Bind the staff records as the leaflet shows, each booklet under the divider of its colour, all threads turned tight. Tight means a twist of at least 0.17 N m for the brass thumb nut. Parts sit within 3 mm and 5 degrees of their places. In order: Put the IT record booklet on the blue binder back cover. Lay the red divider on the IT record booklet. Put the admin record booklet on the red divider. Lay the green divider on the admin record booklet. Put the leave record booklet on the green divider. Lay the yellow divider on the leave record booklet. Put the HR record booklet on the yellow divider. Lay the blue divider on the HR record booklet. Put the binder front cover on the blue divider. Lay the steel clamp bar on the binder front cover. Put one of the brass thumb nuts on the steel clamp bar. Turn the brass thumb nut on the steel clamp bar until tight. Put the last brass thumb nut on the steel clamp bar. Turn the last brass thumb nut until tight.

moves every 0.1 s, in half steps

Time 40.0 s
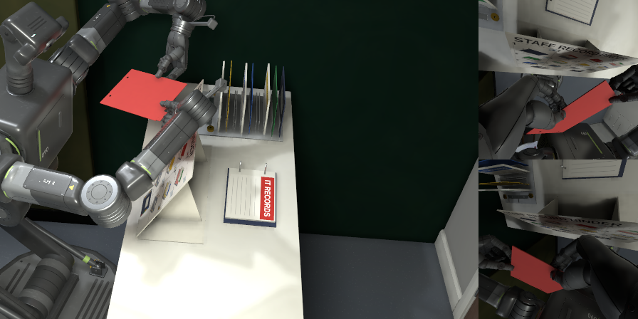C543 R476763582432517571532594509000t515540624i524552625m506551625r490540562l479540556e451759490 L470762615442524422470405494000t515458624i524447625m507447625r490457556l478458551e435754700

Rm499490495r500500497l501501498
hold
Rr500500497l500500498
hold
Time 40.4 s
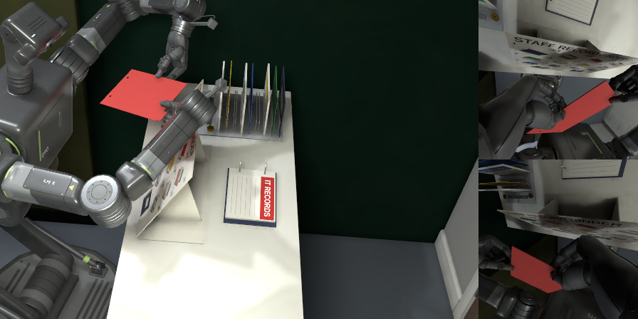C543 R476763582432517571532594509000t515539624i525551625m506551625r490540559l479540553e451759490 L470762615442524422470405494000t515458624i524447625m507447625r490457556l478458551e435754700

Rr500501498l500500498
R496498498
hold
Rr499501499l500501499
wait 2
Rr500501499 Lt501490497i499504498m499505498
Lt499500500i500501500m500501500
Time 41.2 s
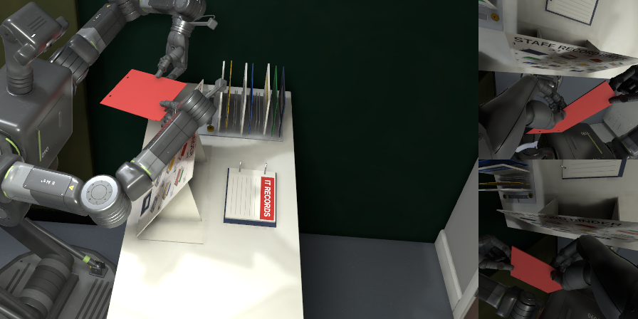C543 R476763582432517571532594509000t515539624i525551625m506551625r490542557l478541551e451759489 L470762615442524422470405494000t515459624i524447625m507446625r490457556l478458551e435754700

Lt500501500i500499500m500499500
Lt500501500i500498500m500498500
Lt500501500i500497500m500497500
Lt500502500i500497500m500497500
